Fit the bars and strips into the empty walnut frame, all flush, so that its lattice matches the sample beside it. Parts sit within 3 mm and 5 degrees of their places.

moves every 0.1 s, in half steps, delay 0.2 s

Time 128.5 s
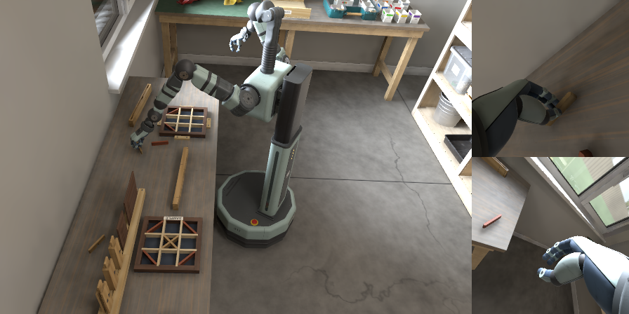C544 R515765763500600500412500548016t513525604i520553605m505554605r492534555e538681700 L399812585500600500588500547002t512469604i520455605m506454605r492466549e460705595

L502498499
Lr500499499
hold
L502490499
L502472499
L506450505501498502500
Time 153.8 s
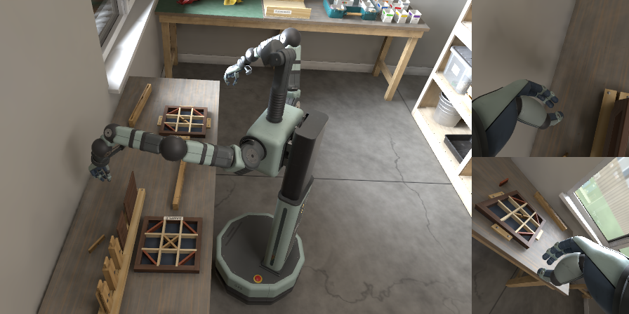C544 R510767668500600500401500515016t513525604i520554605m506554605r492534555e572678624 L389774491527595486584469456017t512476604i520446605m505446605r492466556e462712475

B471550500
B473546500
B475542500
B479537500
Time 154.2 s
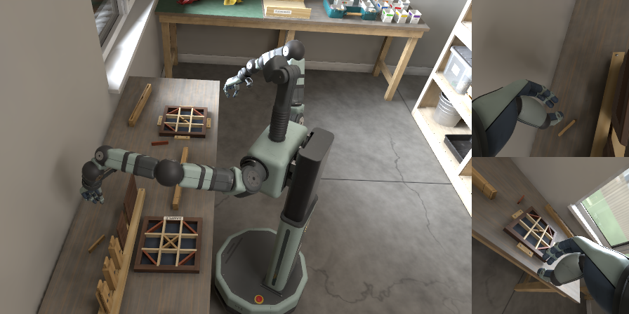C544 R511766640500600501401500516016t513525604i520554605m506554605r492534555e573678596 L390774463527595486584469456017t512476604i520446605m505446605r492466556e462712447

B482531500
B485526500
B488520500
B492514500
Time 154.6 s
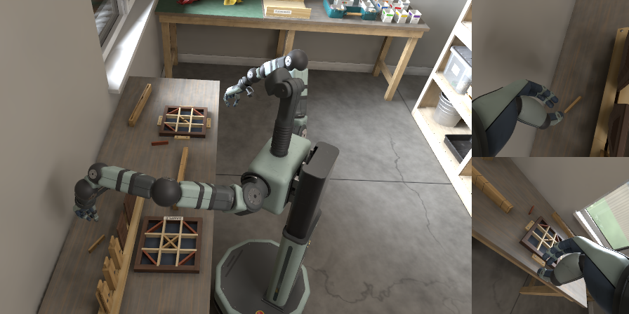C544 R512766619500600501401500516016t513525604i520554605m506554605r492534555e574678574 L390775442528595486584469456017t512476604i520446605m505446605r492466556e463712425

B496507500
hold
hold
hold
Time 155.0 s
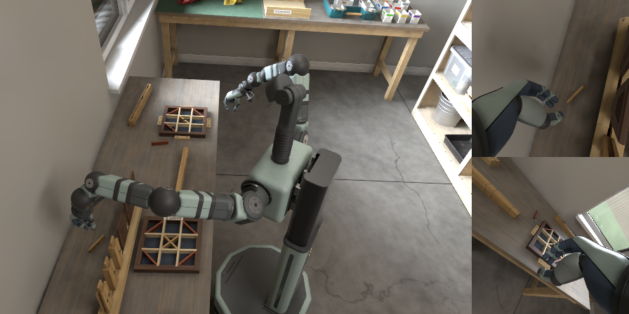C544 R512766613500600501401500516016t513525604i520554605m506554605r492534555e574678570 L390774436527595486584469456017t512476604i520446605m505446605r492466556e463712421

hold
hold
hold
hold
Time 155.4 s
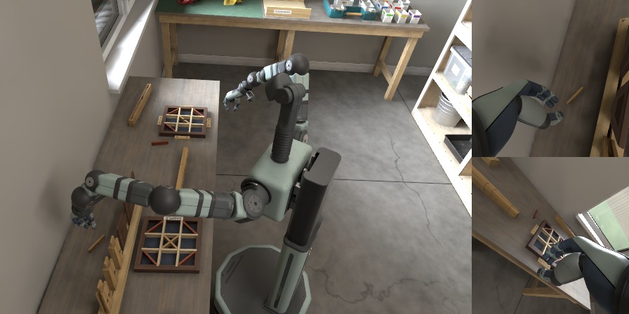C544 R512767614500600500401500516016t513525604i520554605m506554605r492534555e574678570 L390774437527595486584469456017t512476604i520446605m505446605r492466556e463712421

hold
L496514501
L489530499
L480548498
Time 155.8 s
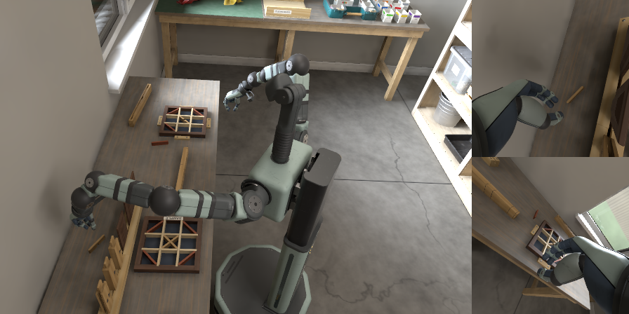C544 R512767614500600500401500516016t513525604i520554605m506554605r492534555e574678570 L390774437527595486584469456017t512476604i520446605m505446605r492466556e463712421

L473560500
L471566501
L473566500
L477558499
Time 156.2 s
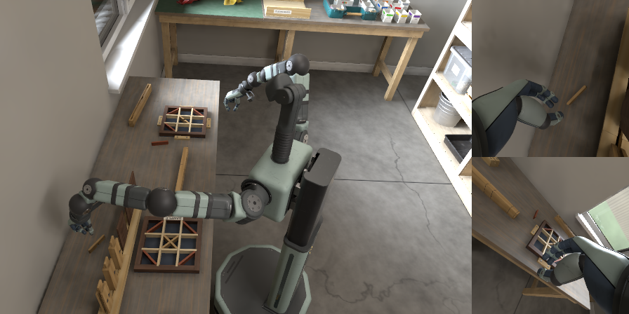C544 R512767614500600500401500516016t513525604i520554605m506554605r492534555e574678570 L386784437528595486584469456017t512476604i520446605m505446605r492466556e459718424

L481548500
L487534500
L494522500
L498510501
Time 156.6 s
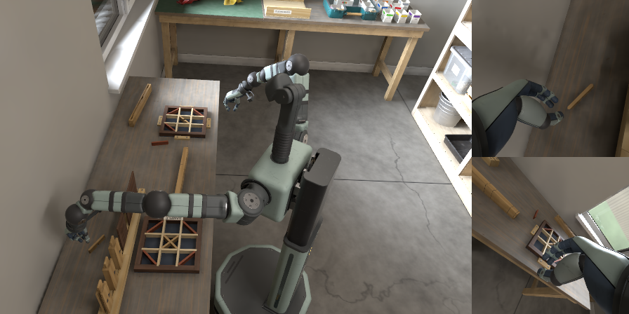C544 R512767614500600500401500516016t513525604i520554605m506554605r492534555e574678570 L380797437528595486584469456017t512476604i520446605m505446605r492466556e455729430

hold
hold
L504498499
hold
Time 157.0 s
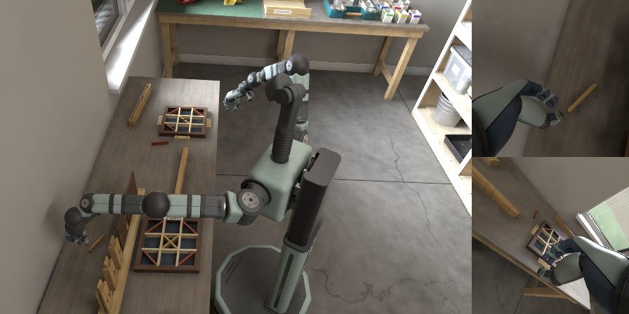C544 R512767614500600500401500516016t513525604i520554605m506554605r492534555e574678570 L378801437527595486584469456017t512476604i520446605m505446605r492466556e454732432

hold
L516514510
L528528521
L528536523
L523540518
L514536510
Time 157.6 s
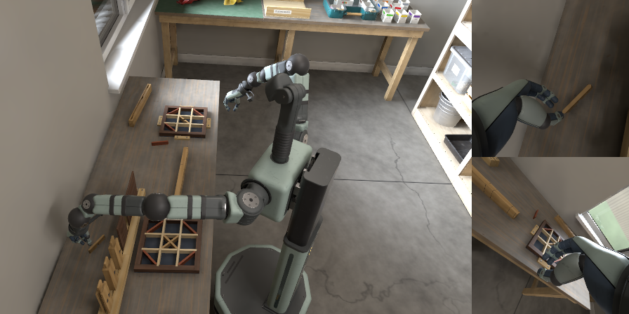C544 R512767614500600500401500516016t513525604i520554605m506554605r492534555e574678570 L382805440527595486584469456017t512476604i520446605m505446605r492466556e455731427

L507526502
L502512499
hold
hold
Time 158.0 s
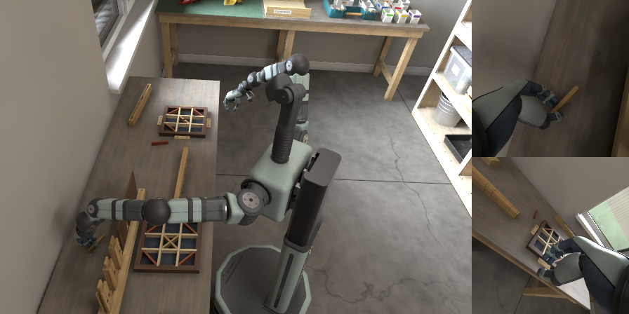C544 R512767614500600500401500516016t513525604i520554605m506554605r492534555e574678570 L384812442527595486584469456017t512476604i520446605m505446605r492466556e455733426

Lt500499500i500501500m500501500
Lt500496500i500505500m500504500
hold
Lt500496500i500505500m500504500
Lt500497500i500505500m500505500
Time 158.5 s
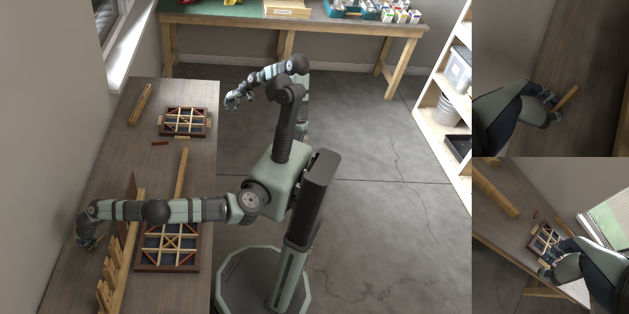C544 R512767614500600500401500516016t513525604i520554605m506554605r492534555e574678570 L384812441527595486584469456014t512474604i520448605m505447605r492466556e455733426

Lt500497500i500505500
Lt500501500i500502500m500505500
Lt500497499i499502499m500501499
Lt501491497i499503498m500502498r500500498
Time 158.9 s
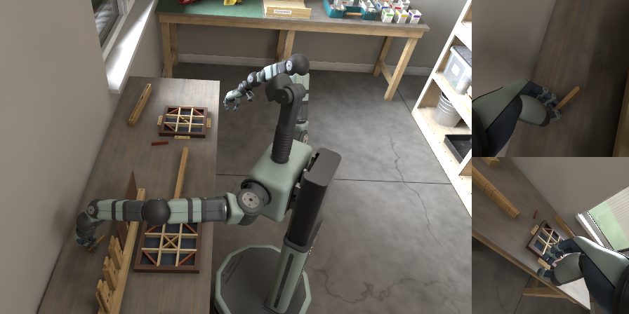C544 R512767614500600500401500516016t513525604i520554605m506554605r492534555e574678570 L384812441527595486584469456007t512472604i520453606m505452605r492466556e455733426

Lt502486496i499505498m500503498
Lr500500497
Li499506498m499505498
Lt501490497r500500498
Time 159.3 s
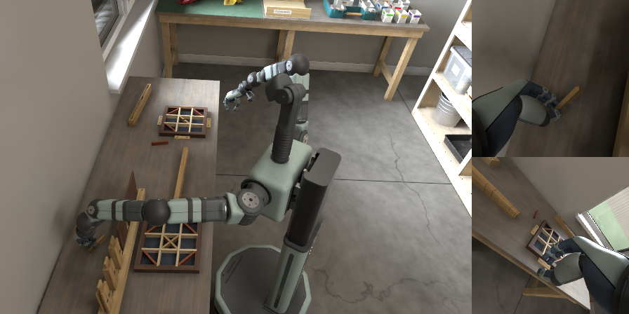C544 R512767614500600500401500516016t513525604i520554605m506554605r492534555e574678570 L384812441527595486584469456005t513470604i520454605m506453605r492466554e455733426

Lr500500498
Lr500500498
L504496499
L504482499t501489496r500500498
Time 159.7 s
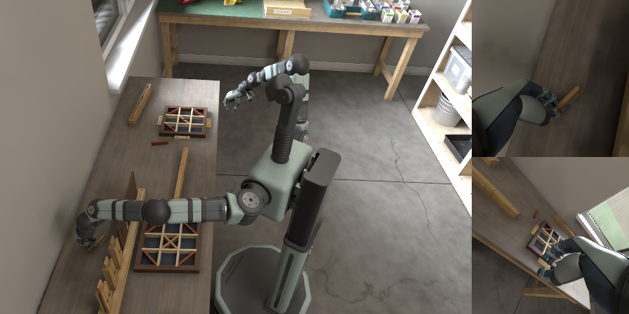C544 R512767614500600500401500516016t513525604i520554605m506554605r492534555e574678570 L384812441527595486584469456004t513470604i521454605m505453605r492466552e455733426

L504460499
L503434501500502500500
L505418509501504502500i498506498r500499498
L509416535501504502500e507462510
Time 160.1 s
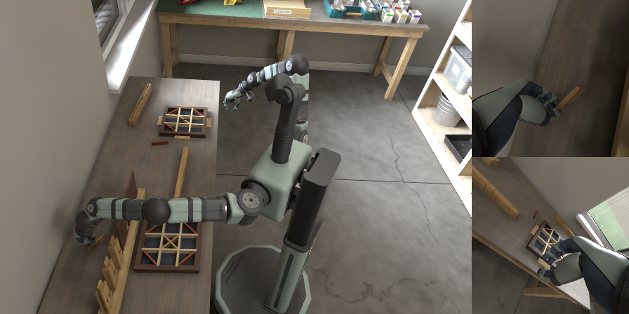C544 R512767614500600500401500516016t513525604i520554605m506554605r492534555e574678570 L384808441527595486584469456004t512470604i521454605m505453605r492466549e455731425

L515430560501506502500
L517458585501506502500
L516482602501506502500r500499499
L519496607503504501500
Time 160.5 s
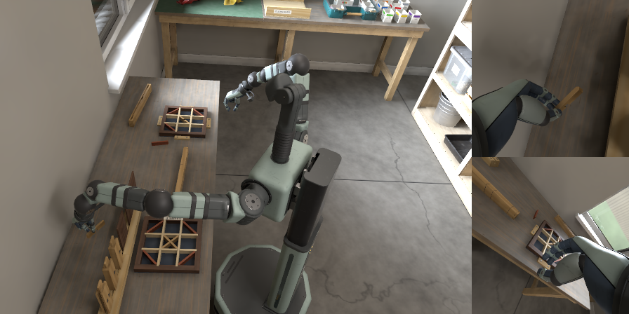C544 R512767614500600500401500516016t513525604i520554605m506554605r492534555e574678570 L385792448526596486583471453004t512470604i520454606m505453605r492465548e457722427

L519500607503504501500
L519500607503506503500
L519498607503506503500
L519498605503506503500
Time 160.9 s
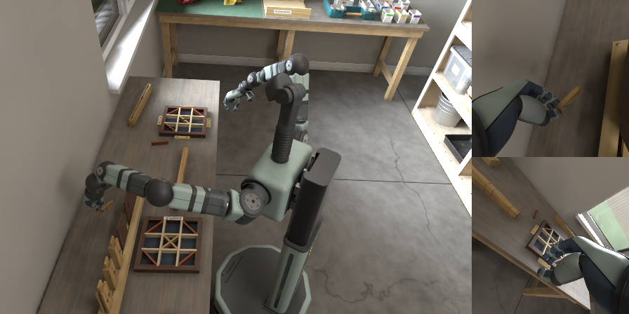C544 R512767614500600500401500516016t513525604i520554605m506554605r492534555e574678570 L388790471524596486582472450004t512470604i520454606m505453605r492464547e456719436

L519498605
L523500606503504501500
L528498602503506503500
L538498599503506503500e508514565
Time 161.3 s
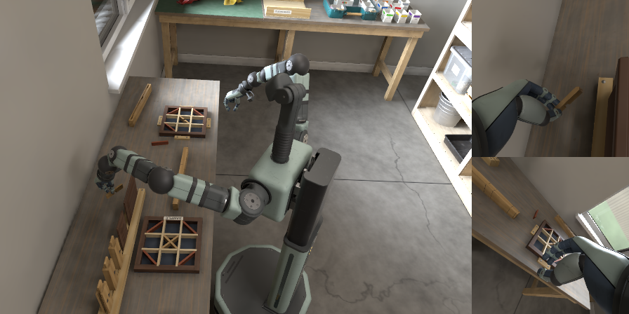C544 R512767614500600500401500516016t513525604i520554605m506554605r492534555e574678570 L392790495521597486580475446004t512470604i520454606m505453605r492464547e456720450

L546498597503506503500
L552500591501506502500
L556498591501506502500
L556498591503504503500
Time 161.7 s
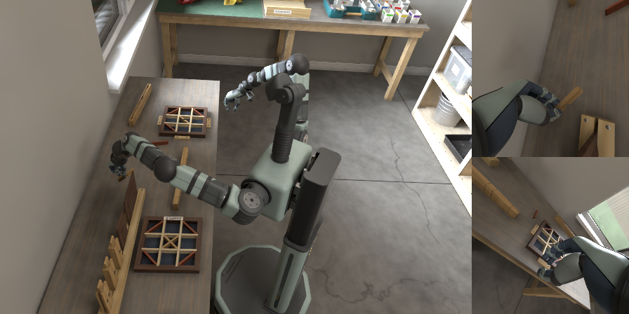C544 R512767614500600500401500516016t513525604i520554605m506554605r492534555e574677570 L399790517519597487578477442004t512470604i520454606m505453605r492464547e458721463

L556498591503504503500
L555500587503504501500
L556500589503506501500
L556500589503506501500
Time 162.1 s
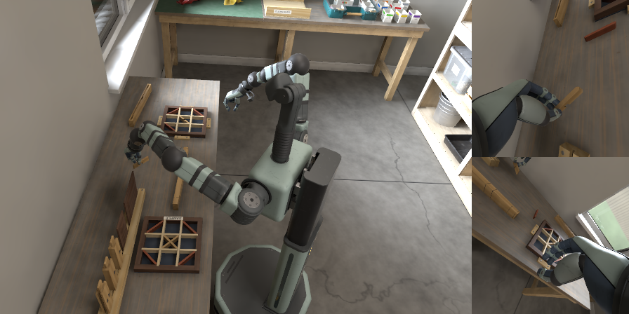C544 R512767614500600500401500516016t513525604i520554605m506554605r492534555e574677570 L411790538516598487576479439004t512470604i520454606m505453605r492464547e464722476

L555502585501506502500
L546514573501504504500e556552577
L537528557503504503500e545554557
L522538529e522540529
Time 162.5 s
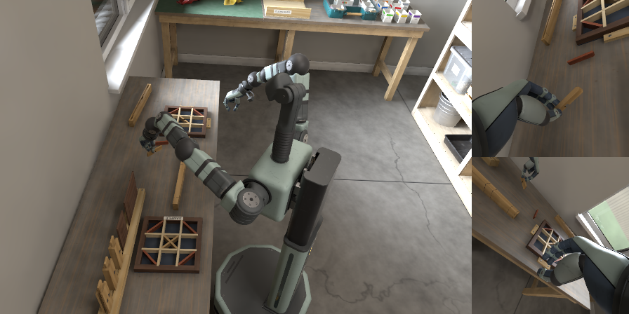C544 R512767614500600500401500516016t513525604i520554605m506554605r492534555e574677570 L423791558515598488574480436004t512470604i520454606m505453605r492464547e474726492

L508536506503502501500e502524506
L503524495e495512497
Le497504499
L503500495
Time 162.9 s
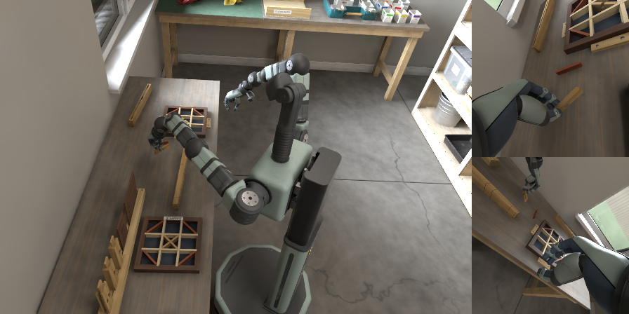C544 R512767614500600500401500516016t513525604i520554605m506554605r492534555e574677570 L428798567513598489573482434004t512470604i520454606m505453605r492464547e479734499

hold
hold
B501495500
B504486500
